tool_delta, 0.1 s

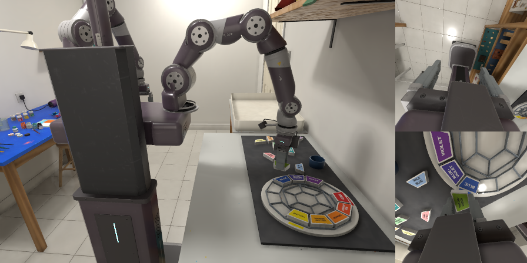R 296 437 722, -1 100 0, -53 0 -85, 36. L -297 319 1100, 0 100 0, 99 0 -11, 94. Base. Camera 1342, -1 38 92, 100 4 0

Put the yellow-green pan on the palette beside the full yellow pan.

R507527500500500453490 L500500500 B500500500
